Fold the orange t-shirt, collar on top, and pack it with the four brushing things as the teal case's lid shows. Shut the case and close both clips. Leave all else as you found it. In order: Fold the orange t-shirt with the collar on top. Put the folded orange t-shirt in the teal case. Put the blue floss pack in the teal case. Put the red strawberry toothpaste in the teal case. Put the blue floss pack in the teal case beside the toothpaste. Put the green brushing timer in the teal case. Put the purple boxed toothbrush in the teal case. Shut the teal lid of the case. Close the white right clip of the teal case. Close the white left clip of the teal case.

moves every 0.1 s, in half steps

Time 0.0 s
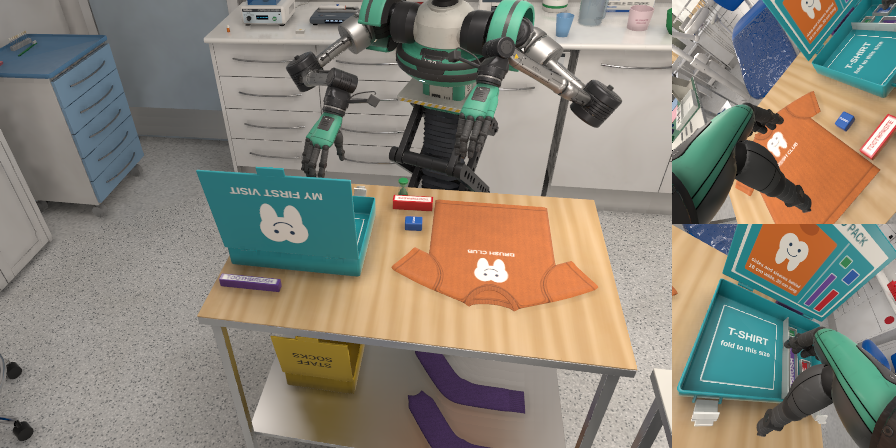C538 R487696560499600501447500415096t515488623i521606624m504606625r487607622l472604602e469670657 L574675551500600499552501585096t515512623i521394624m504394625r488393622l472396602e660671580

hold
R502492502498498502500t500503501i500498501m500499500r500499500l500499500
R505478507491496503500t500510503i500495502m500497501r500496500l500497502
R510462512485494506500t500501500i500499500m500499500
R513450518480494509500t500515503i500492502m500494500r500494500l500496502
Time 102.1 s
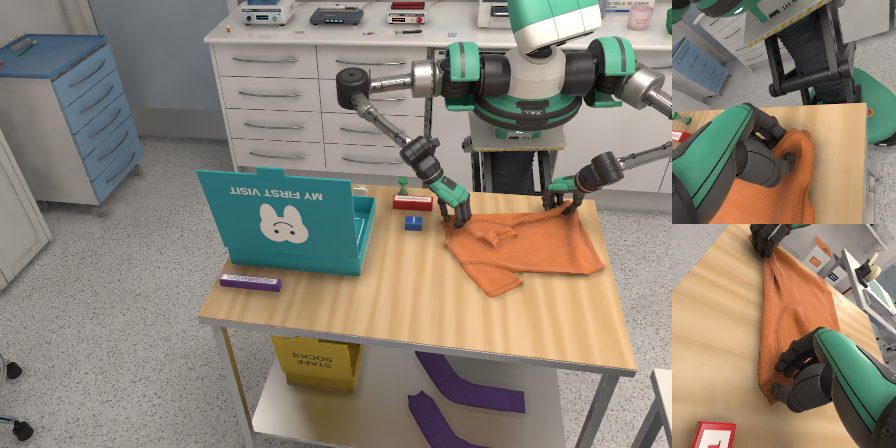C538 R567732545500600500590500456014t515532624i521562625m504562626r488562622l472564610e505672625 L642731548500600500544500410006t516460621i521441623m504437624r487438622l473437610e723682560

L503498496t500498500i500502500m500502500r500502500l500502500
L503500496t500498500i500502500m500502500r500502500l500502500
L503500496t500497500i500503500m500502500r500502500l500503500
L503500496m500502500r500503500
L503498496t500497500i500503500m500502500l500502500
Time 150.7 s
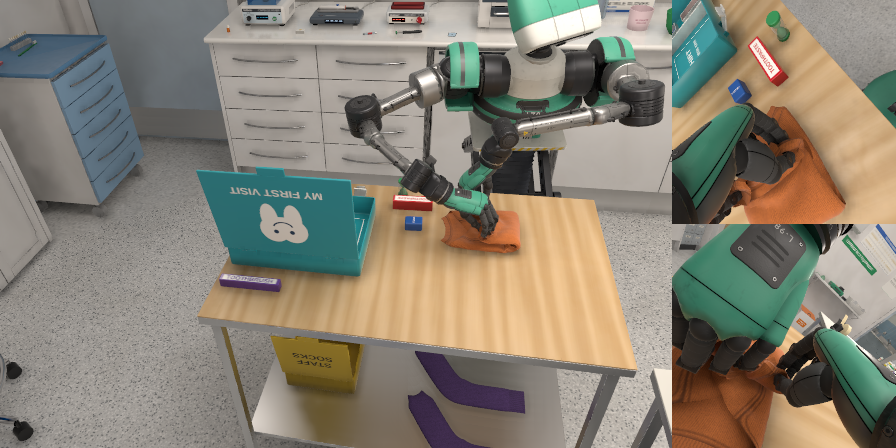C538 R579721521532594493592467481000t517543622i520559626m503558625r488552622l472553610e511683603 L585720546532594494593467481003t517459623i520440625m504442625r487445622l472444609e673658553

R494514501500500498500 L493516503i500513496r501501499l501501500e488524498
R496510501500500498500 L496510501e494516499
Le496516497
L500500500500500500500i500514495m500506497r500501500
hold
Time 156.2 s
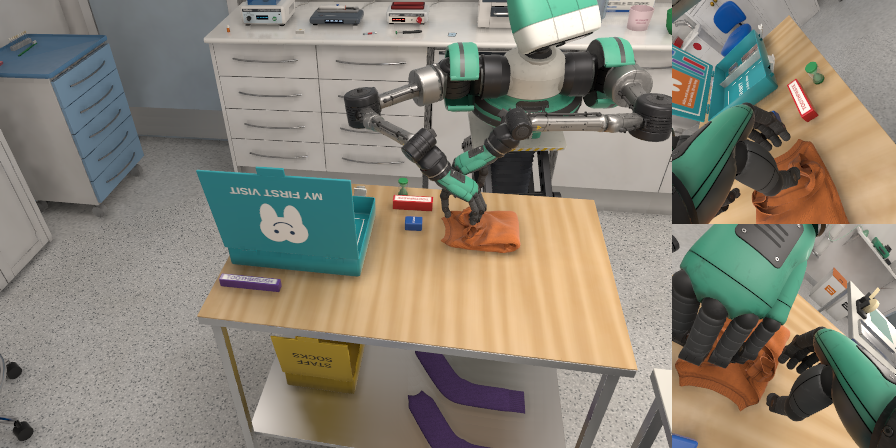C538 R567712523500600500598500480044t515517624i521576625m504576625r487577622l472578609e511675600 L577709550500600500599500489037t514479624i521427625m504427625r487426622l472424609e684666550

R533492499 L583472497500486500500e584478505
R535492499t500498500i500502500m500502500r500502500l500503500 L590476495500486500500e592480510
R536496501 L594480494500484500500e595484516
R536498501t500498500i500502500m500502500r500502500 L596486494502484498500e592494520
R536498500t500498500 L592486492502486498500e587496525
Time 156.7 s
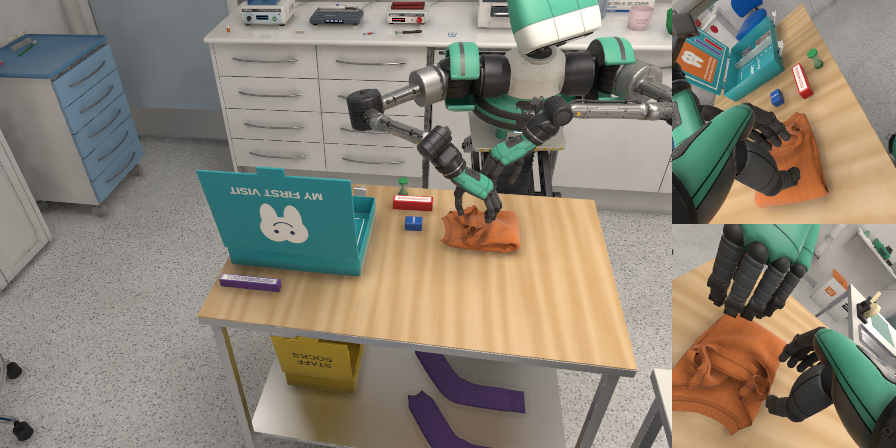C538 R575710523500600500598500480048t515515624i521578625m504579625r487579622l472581609e513675597 L599703548499600499600501502037t514479624i521427625m504427625r487426622l472424609e707662553

R535500499i500502500r500502500l500501500 L588490493502486498500e583500529
R534498503m500501500 L582490490500486498500e580496534
R532500505t500499500m500501500l500501500 L582492490500484498500
R532500505t500499500 L582492490500484498500
R533506507i500501500m500501500r500501500l501501500 L582494490502484500500
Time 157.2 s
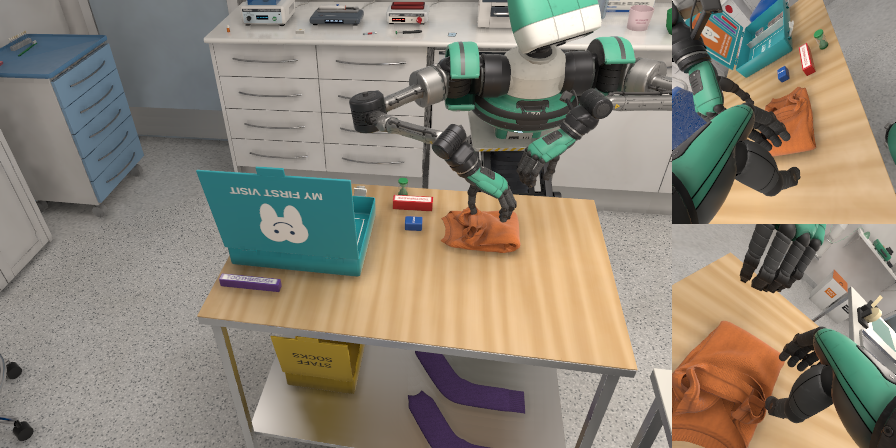C538 R584710523500600500598501480052t515514624i521580625m504580625r487581622l472583609e515675594 L620701546500600499599500516037t514479624i521427625m504427625r487426622l472424609e727662562

R535506507t500499500 L583494488502486500500
R533506509t500499500m500501500r500501500l500501500 L583496488502486498500
R531506509 L578496490500486498500
R529504510t500499500i500501500m500501500r500501500l500501500 L570496490500486498500
R523506508 L558498491500488498500e542498545
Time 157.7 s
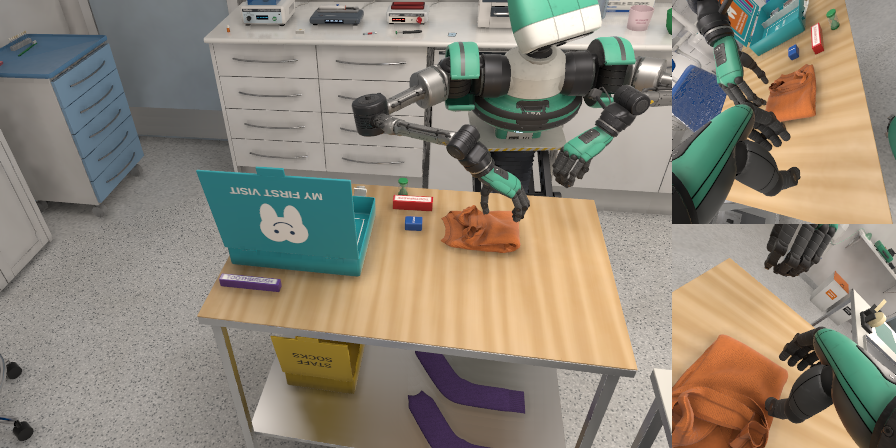C538 R592712525500600500598500480054t515513624i521581625m504581625r487582622l472584609e516676591 L640700543500600500596500528037t514479624i521427625m504427625r487426622l472424609e743665575

R517504505 L544500492500492500500
R510504503 L523498495500496500500
L508498499
hold
hold
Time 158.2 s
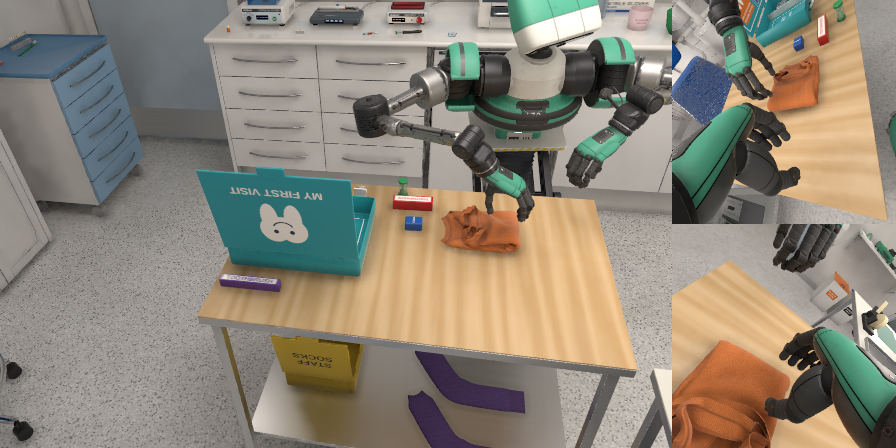C538 R594713526500600500598500480054t515512624i521582625m504582625r487582622l473585609e517676591 L646700542500600500595500532037t514479624i521427625m504427625r487426622l472424609e746664579

R503504505500500502500t500503500i500499500m500499500r500498500l500498500
R507510509501500506500t501509499i500495500m500498499r500494500l500494500
R510518516502500512500t500505500m500495500r500495500l500496500
R513522520504500517500t500504500i500493500m500493500r500495500l500495500
R513526518503498519500t500503500m500490500r500495500l500496500
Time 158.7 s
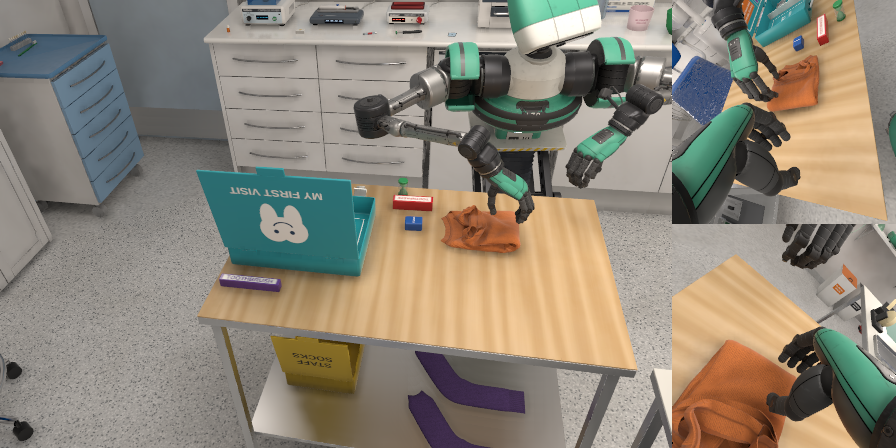C538 R596716529493600502598508480044t515518624i521577625m504577625r487577622l473579609e518676589 L646700542500600500595500532037t514479624i521427625m504427625r487426622l472424609e746664579

R512530514503498519500t500503500i500496500m500495500r500494500
R509534507504500517500t500503500i500496500m500495500r500494500l500496500
R505536505504500513500t500503500i500496500l500496500
R502536500503500509500t500501500i500499500m500501500l500496500
R502534500501500508500t500506499i500498500m500499500r500496500l500494500
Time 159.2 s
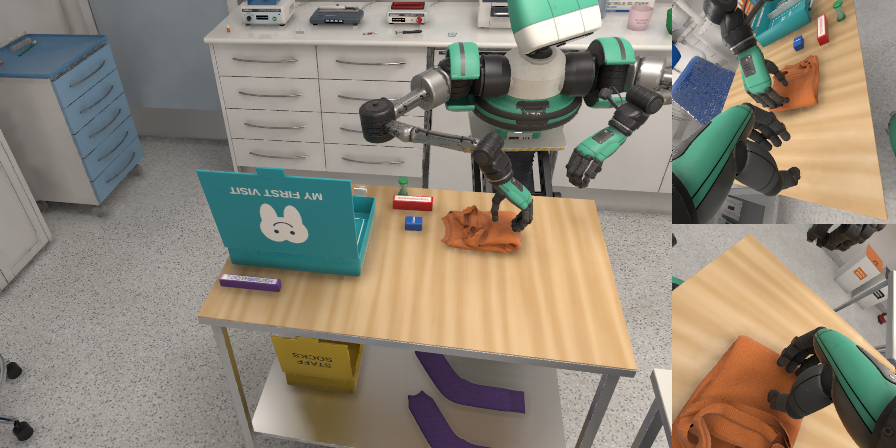C538 R597724531480598505596521481033t515522624i521570625m504570625r487570622l472573609e521678585 L646700542500600500595500532037t514479624i521427625m504427625r487426622l472424609e746664579

R502528500t500501500r500500499l500499500e505502495
R502520500499500504500t500504500r500497500l500497500e503496496
R500510500500500502500t501512498i499493499m500496499r500497500l500497500e503496496
Rt502521494i499489497m500494498r500496500l500496500
Rt501515496i500491498r500496500l500496500
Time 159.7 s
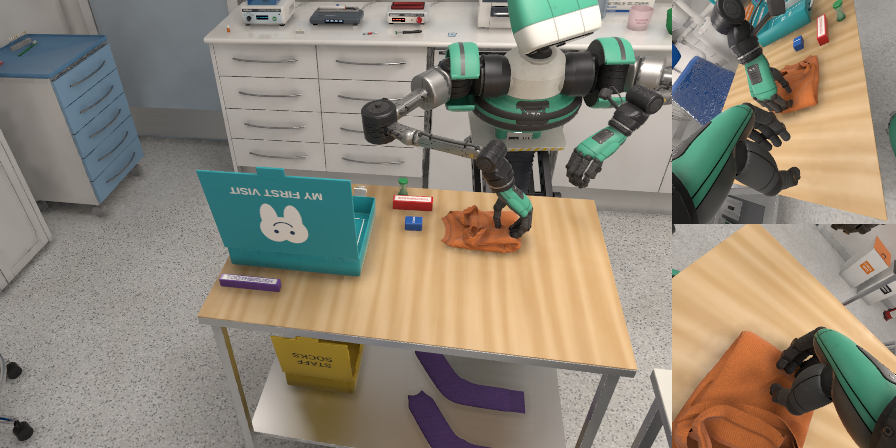C538 R597729531477597505595524481015t516535622i521564624m504566624r487565622l472567610e521678584 L646700542500600500595500532037t514479624i521427625m504427625r487426622l472424609e746664579

Rt500504499i500497500m500497500r500496500l500496500
Rt499495502i500502501
Rt499493503i500502501r500497500l500497500
Rt499494502m500499501r500497500l500497500
Rt499495502i500501501
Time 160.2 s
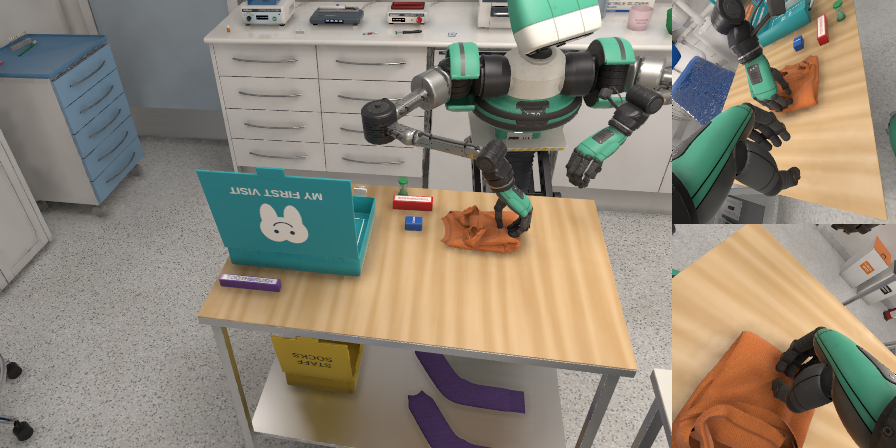C538 R597729531477597505595524481012t516535623i521562624m504563624r487560622l472562610e521678584 L646700542500600500595500532037t514479624i521427625m504427625r487426622l472424609e746664579

R498498500t500496501i500502501m500500501r500499500l500499500
R496498501t500493501i500505501m500504500r500505500l500505500
R494498501t500493501i500506501m500505500r500508500l500508500
R491498503t500488501i500511500m500511500r500513500l500510500
R491498503t500495500i500504500m500504500r500507500
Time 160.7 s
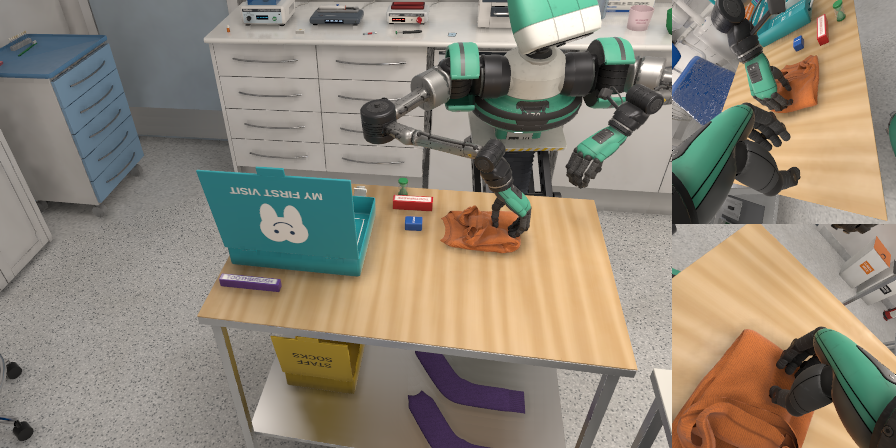C538 R596729531477597505595524481027t515526624i521568625m504568625r487567622l472569610e521678585 L646700542500600500595500532037t514479624i521427625m504427625r487426622l472424609e746664579

R491498503500500498500t500492500i500507500m500507500r500508500l500509500
R494498501t500497500i500502500m500501500r500503500l500505500
R494498501t500492500i500507500m500507500r500508500l501508500
R494498501t500496500i500503500m500503500r500503500l501503500
R491498503498500498500t500490500i500510500m500508500r500508500l500507499
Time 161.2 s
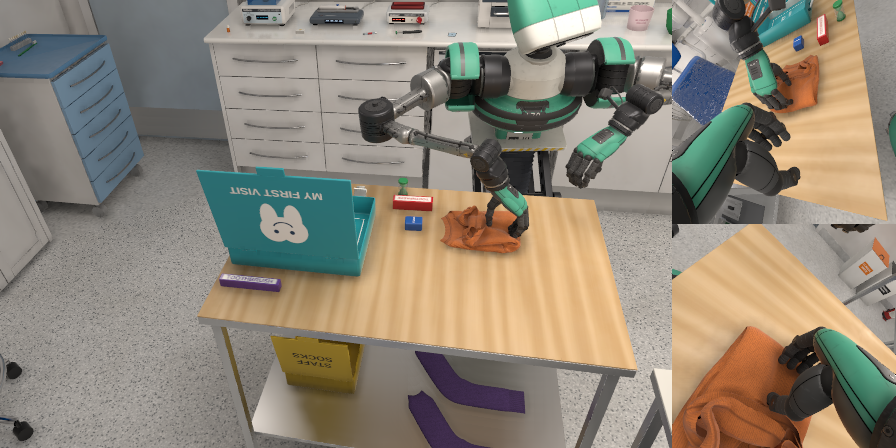C538 R594728531478597505595523481043t515518624i521576625m504577625r487577622l473579610e520678586 L646700542500600500595500532037t514479624i521427625m504427625r487426622l472424609e746664579

R491498503t500494500i500504500m500503500r500502500l500502499
R490498502t500489500i500507500m500507500r500507500l500507500
R492498501500500498500t500493500i500502500m500502500r500503500l500503500
R492498501501500496500t500489500i500507500m500507500r500508500l500507500
R492498501t500494500i500503500m500503500r500503500l500503500
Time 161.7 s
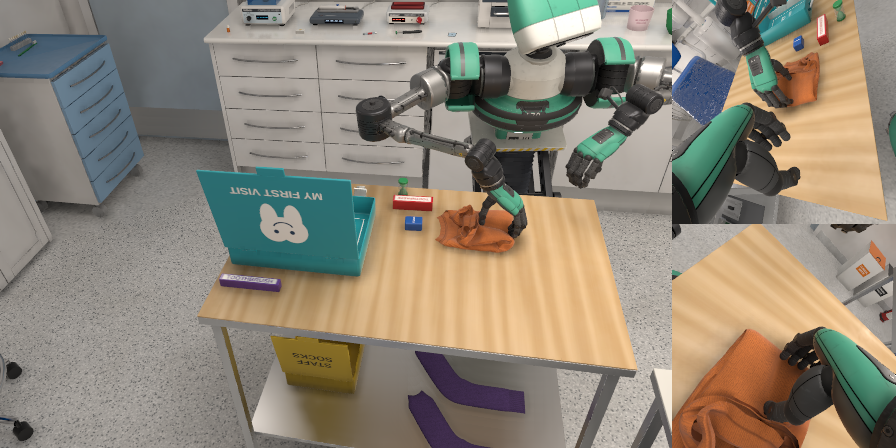C538 R592728532480598504596521481061t515507624i521583625m504583625r487584622l472587609e518678589 L646700542500600500595500532037t514479624i521427625m504427625r487426622l472424609e746664579

R491498503t500489499i500508500m500508500r500508500l500506499
R491500503498500498500t500495500i500504500m500504500r500504500
R494500501t500495500i500508500m500509500r500508500l500507497
R494500501500500498500t500500501i500504500m500505500r500504500l500504498
R493500503500500498500t500497500i500507500m500507500r500507500l500506497
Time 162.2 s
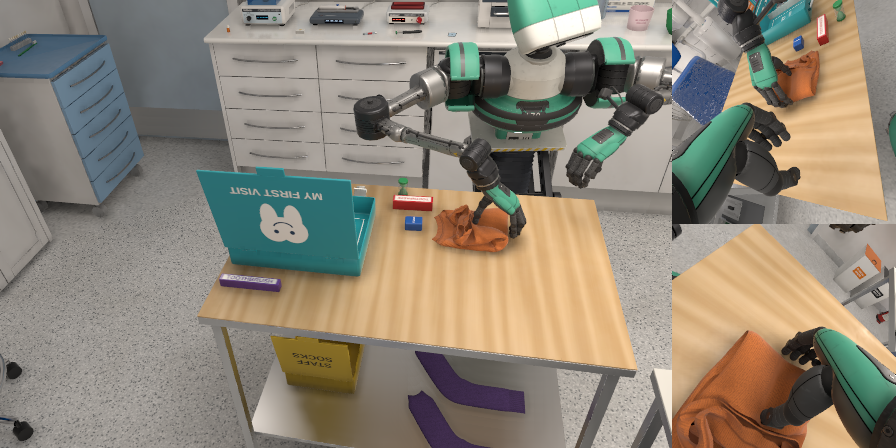C538 R591728532482598504596519481080t515498624i521593625m504594625r487594622l473593608e517678591 L646700542500600500595500532037t514479624i521427625m504427625r487426622l472424609e746664579

R493500503
R494500501499500496500t500495500i500505500m500505500r500505500l499507497
R494498501t500496500i500504500m500504500r500504500l499507497
R494500501t500496500i500504500m500504500r500504500l499506497
R494498501500500498500t500496499i500503500m500504500r500504500l500505498
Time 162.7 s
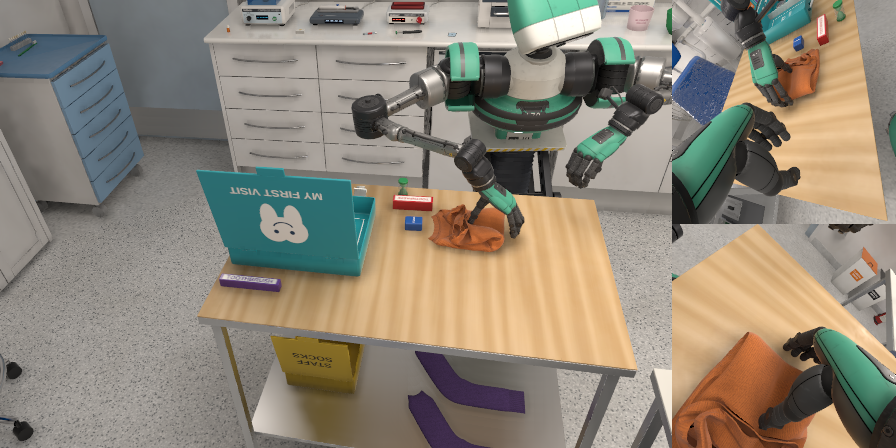C538 R589728532484599503597516480093t515493624i521602625m504601625r487601622l472600605e515678593 L646700542500600500595500532037t514479624i521427625m504427625r487426622l472424609e746664579

R494500501t500496499i500502499m500504500r500504500
R494500501499500496500t500496499i500503499m500504500r500504500l500504498
R496500501m500503500l500503498
R496500501
Rt500499500
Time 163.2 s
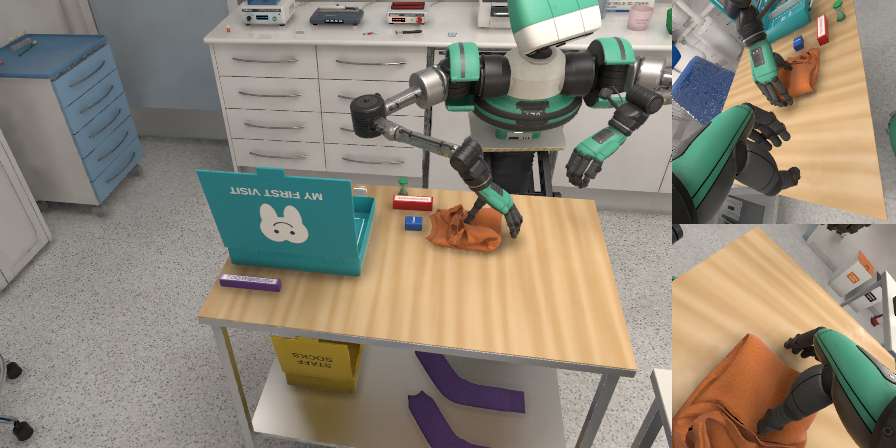C538 R588728533486599503597514480096t515489623i521605624m503606625r487606622l473602603e515678594 L646700542500600500595500532037t514479624i521427625m504427625r487426622l472424609e746664579

Rl499502499
hold
hold
hold
R504498499
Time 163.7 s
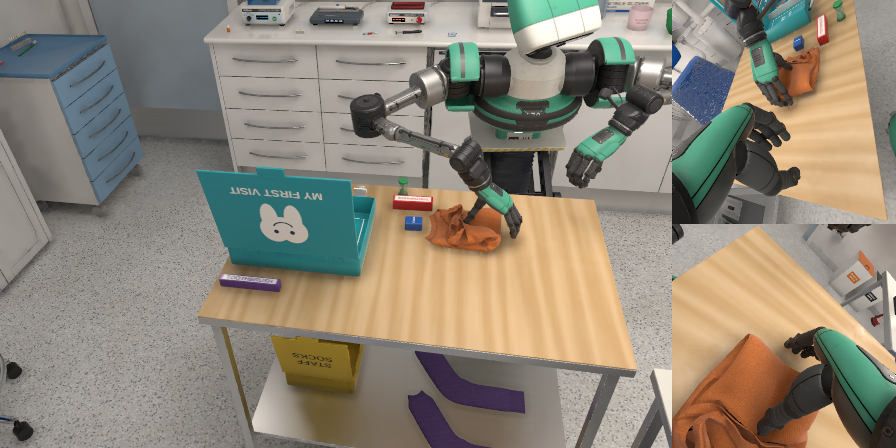C538 R588728533486599503597514480096t515488623i521605624m503606625r487606622l472604602e514678594 L646700542500600500595500532037t514479624i521427625m504427625r487426622l472424609e746664579

R509498497t500501501i500499501m501499500r500499500l500499501
R513498496
R515500496t500502501i500498501m500498500r500498500l500498501
R517500495m500498500r500498500
R519500495t500503501i500497501m500498500
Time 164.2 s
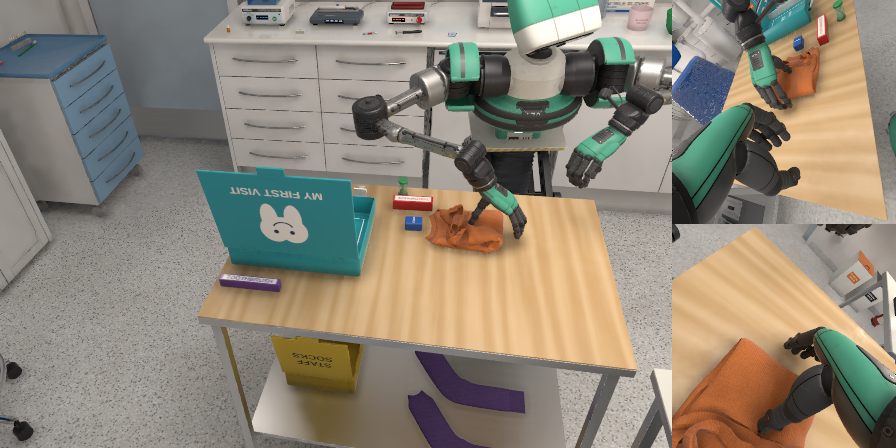C538 R591728532486599503597514480096t515490624i521604625m504604625r487604622l472602603e516679592 L646700542500600500595500532037t514479624i521427625m504427625r487426622l472424609e746664579

R523498495m500497500r500497500l500499501
R521498495t500503500i500497500r500499500l500501500
R521500497t500504501i500499500m500499500r500494500l500497502
R519500497t500510502i500496501m500498500r500494500l500495502
R514500498t500501500i500499500m500499500r500497500l500497501
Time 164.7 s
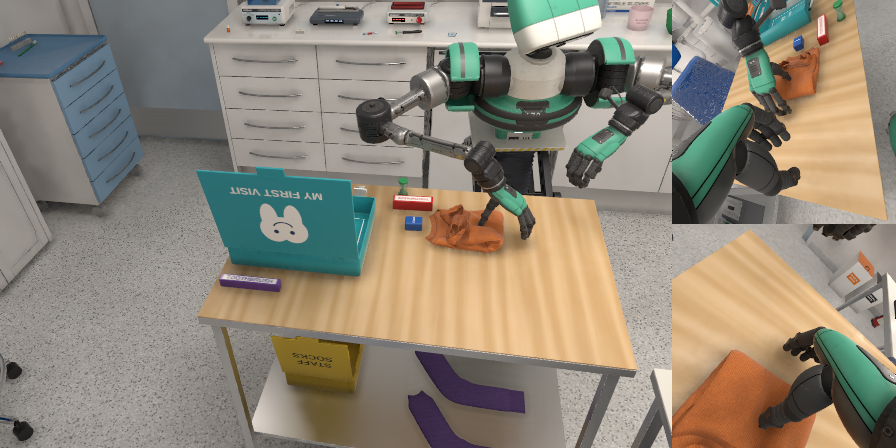C538 R596728530486599503597514480089t515496625i521600626m504601625r487598622l472599605e519679588 L646700542500600500595500532037t514479624i521427625m504427625r487426622l472424609e746664579

R510500498t500508501i500495501m500497500r500497500l500497501
R506500499t500514501i500492501m500496500
Rt500499500i500501500m500499500r500499500l500500501
Rt500492498i500503499m500499500r500503500l500502499
Rm500501500
